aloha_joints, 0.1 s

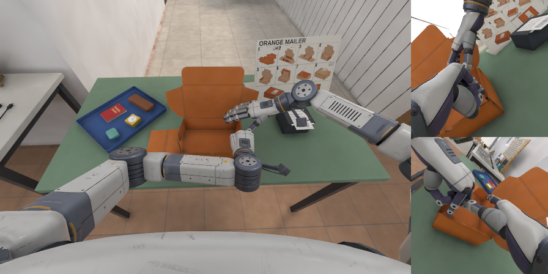R joints 60 52 -71 90 116 -55 -66, 535 -166 892, 3 22 -97, 9 97 22, 55, tips 77 72 95, 26 139 102, 4 146 109, -17 137 106, -38 114 94. L joints 48 1 -90 103 -12 -95 85, 462 -142 870, 39 -6 -92, -91 10 -40, 0, tips 21 -44 80, 18 -47 124, 7 -43 74, -10 -41 66, -22 -39 60. Torso joints 703. Base. Head 0 55. Camera 122 -1 1404, 58 0 -81, 0 -100 0
[0.844, 0.024, -1.566, 1.796, -0.203, -1.657, 1.482, 0.00, 0.021, -0.044, 0.080, 0.018, -0.047, 0.124, 0.007, -0.043, 0.074, -0.010, -0.041, 0.066, -0.022, -0.039, 0.060, 1.045, 0.913, -1.247, 1.575, 2.027, -0.964, -1.148, 0.57, 0.077, 0.072, 0.095, 0.026, 0.139, 0.102, 0.004, 0.146, 0.109, -0.017, 0.137, 0.106, -0.038, 0.114, 0.094, 0.703, 0.000, 0.000, 0.000, 0.003, 0.953]

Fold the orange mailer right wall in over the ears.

[0.840, 0.016, -1.571, 1.767, -0.182, -1.637, 1.471, 0.00, 0.021, -0.044, 0.080, 0.017, -0.049, 0.124, 0.006, -0.044, 0.074, -0.010, -0.040, 0.067, -0.022, -0.039, 0.060, 1.051, 0.908, -1.244, 1.592, 2.035, -0.958, -1.118, 0.31, 0.063, 0.097, 0.079, 0.024, 0.135, 0.105, 0.004, 0.146, 0.109, -0.017, 0.137, 0.105, -0.039, 0.118, 0.091, 0.703, 0.000, 0.000, 0.000, 0.004, 0.953]
